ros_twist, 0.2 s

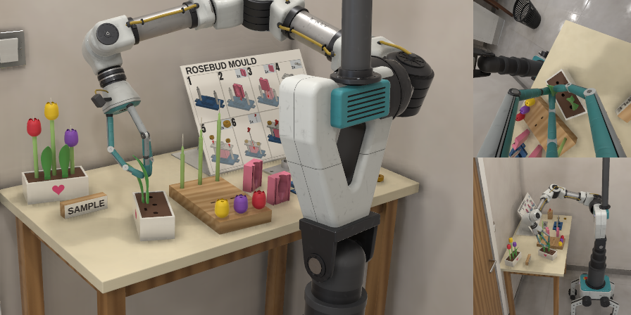R 451 130 140, -52 -3 -85, 85 -9 -52, 0, tips 0 -3 198, 9 4 199, -4 2 199. Camera -847 1065 785, 69 -64 -36, -67 -74 4

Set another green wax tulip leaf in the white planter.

twist: {linear: {x: -0.001, y: -0.001, z: -0.009}, angular: {x: 0.00, y: 0.00, z: 0.00}}
gripper: {position: 0.026}
thumb: {thumb_x: 0.000, thumb_y: 0.000, thumb_z: 0.000}
index: {index_x: 0.000, index_y: 0.000, index_z: 0.000}
middle: {middle_x: 0.000, middle_y: 0.000, middle_z: 0.000}
